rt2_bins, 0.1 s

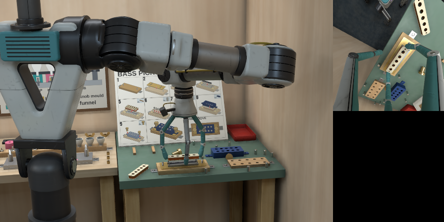R 394 -310 54, -2 0 -100, 97 25 -2, 90, tips 0 -27 200, 55 31 199, -56 31 199. Base. Camera -1154 -473 653, 95 13 -27, 13 -99 -3

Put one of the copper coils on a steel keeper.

0 128 128 126 128 128 128 146 128 128 128 128 128 128 128 128 128 128 128 128
